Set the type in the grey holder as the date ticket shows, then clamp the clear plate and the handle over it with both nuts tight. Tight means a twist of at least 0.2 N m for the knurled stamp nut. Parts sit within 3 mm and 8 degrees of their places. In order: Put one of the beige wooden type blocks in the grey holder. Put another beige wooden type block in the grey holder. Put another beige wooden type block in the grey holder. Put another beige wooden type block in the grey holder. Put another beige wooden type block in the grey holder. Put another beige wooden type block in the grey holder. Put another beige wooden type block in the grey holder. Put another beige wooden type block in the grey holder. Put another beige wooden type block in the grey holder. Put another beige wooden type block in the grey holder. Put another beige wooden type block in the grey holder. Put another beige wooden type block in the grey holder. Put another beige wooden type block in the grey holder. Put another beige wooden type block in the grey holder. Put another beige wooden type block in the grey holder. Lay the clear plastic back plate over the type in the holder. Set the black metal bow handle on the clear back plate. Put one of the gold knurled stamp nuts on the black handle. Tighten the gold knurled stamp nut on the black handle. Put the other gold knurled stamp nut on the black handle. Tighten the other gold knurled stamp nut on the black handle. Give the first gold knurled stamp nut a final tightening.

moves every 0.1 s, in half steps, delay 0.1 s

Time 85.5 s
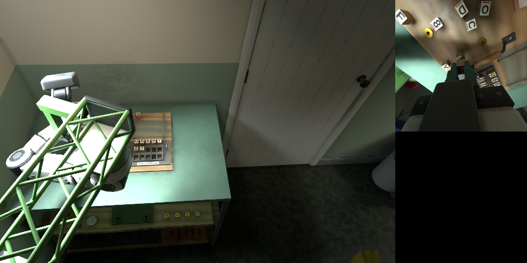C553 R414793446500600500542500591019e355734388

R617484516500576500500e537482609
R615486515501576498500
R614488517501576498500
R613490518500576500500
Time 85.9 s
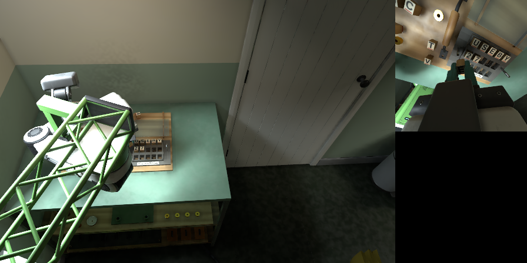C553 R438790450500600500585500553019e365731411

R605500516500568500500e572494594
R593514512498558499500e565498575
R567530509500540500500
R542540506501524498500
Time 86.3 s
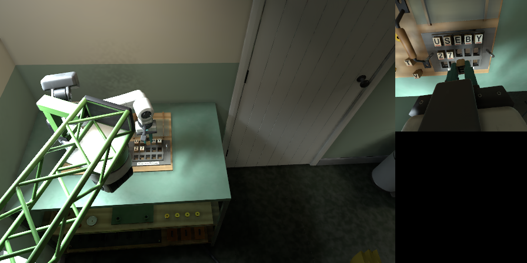C553 R457791453500600500599501516019e377730426

R521538502501512498500
R507530500
R502516501
hold
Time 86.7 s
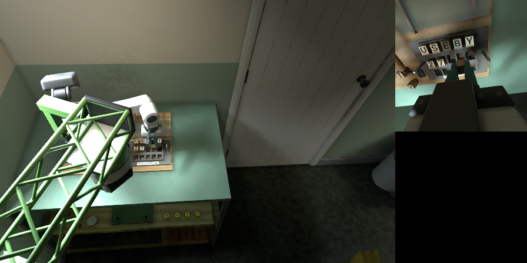C553 R461799453500600500600500508019e382734429

hold
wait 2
R500512500
R500524500
R500532500
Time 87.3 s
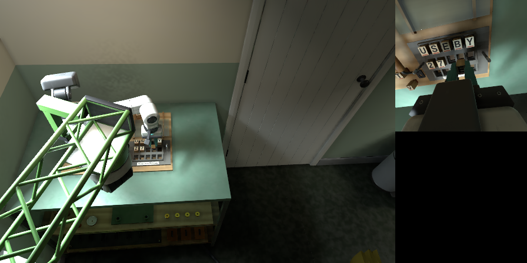C553 R461801453500600500600500508019e382736428

R500532500
R500530500
R500524500e503506499
R500518500
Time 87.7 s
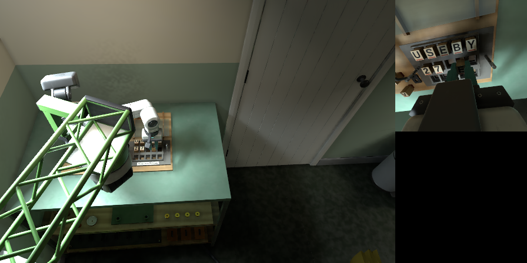C553 R461808453500600500600500508019e383739427

R500516500500500500510
hold
R500502500
hold
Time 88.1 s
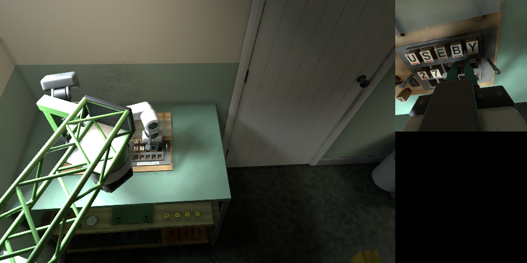C553 R461810453500600500600500508028e383740427

hold
hold
R500486500
R498470499500502500500
R489460502500504500500
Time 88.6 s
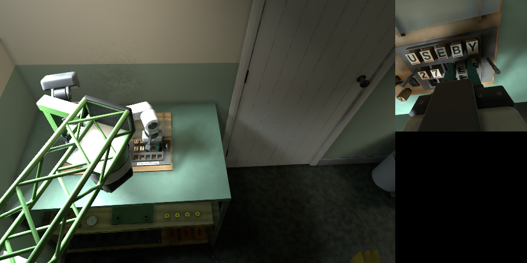C553 R461808453500600500600500508029e383738427

R475458505500512500500
R449462511500534500500
R426472517500558500500
R409482521500576500500e446448459
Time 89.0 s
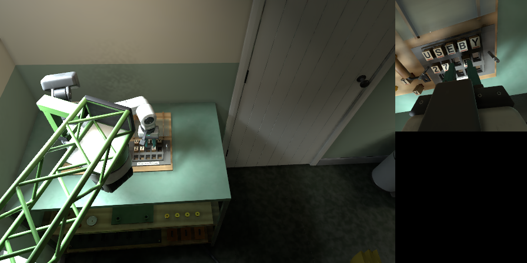C553 R453800455500600500599500490029e375731423

R405488523500588500500e448448455
R405492523500590500500e455456455
R409496521499588502500e460482452
R409496521499588502500e464500447
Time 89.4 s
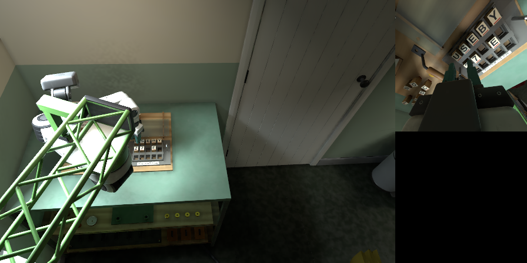C553 R433798460500600500574500433029e365722413

R405496523500590500500e467492449
R403496522500592500500e471476457
R406498521500592500500e477474465
R406498521500590500500e481480468
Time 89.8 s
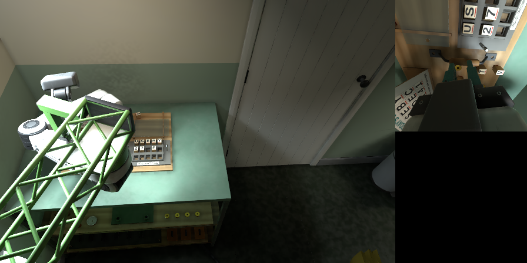C553 R415797464500600500526500403029e360720405

R404502524500588500500e482484469
R411508522500578500500
R428518517500554500500
R450524510500528500500
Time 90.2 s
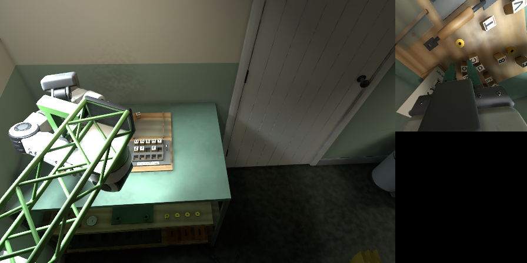C553 R393799469500600499459500409029e356718399

R475528505502510501500
R493524503
R500512500
hold
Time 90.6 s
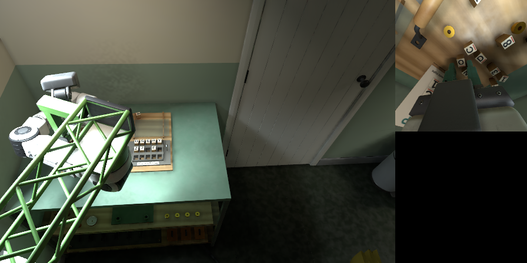C553 R388804470500600500452500412029e356721398

hold
hold
hold
R501512498500502500500
R501526498
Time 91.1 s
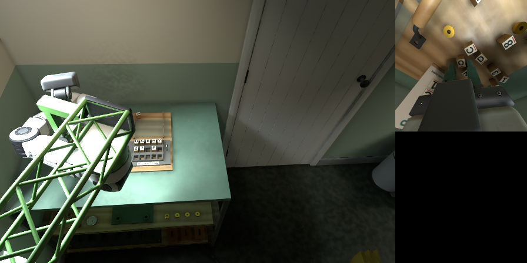C553 R388804470500600500452500412029e356721398

R501532498
R501526498
R501516498
Re501496503
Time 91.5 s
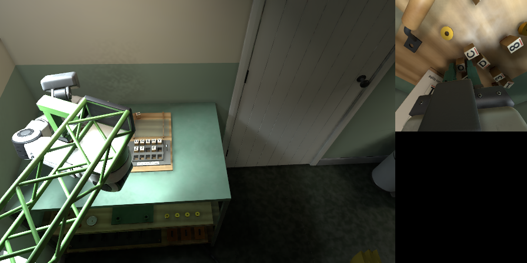C553 R388810470500600500452500412029e357725398

hold
R499498502500500500471
hold
hold
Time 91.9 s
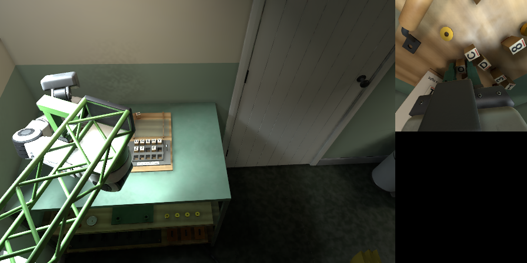C553 R388811470500600500452500412029e357724399

hold
hold
hold
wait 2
R501486498
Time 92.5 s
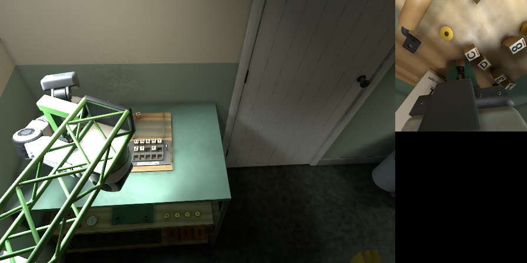C553 R388811470500600500452500412019e357724399

R501470498
R504452498500498500500
R513444495500490500500
R533444484500468500500
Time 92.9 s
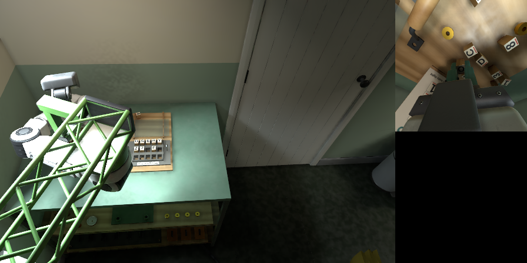C553 R389805470500600500452500412019e356721398

R555452472500444500500e497474501
R572464464498426499500e499480504
R579474462498414499500e503500507
R581480458500410500500e508520510
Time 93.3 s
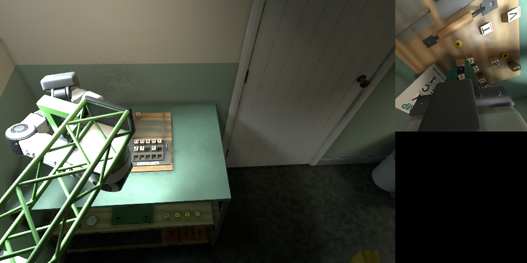C553 R401794463500600500495500400019e355716398

R583484459500408500500
R583486459500408500500
R583488459498408499500
R581488458498408499500e521520533
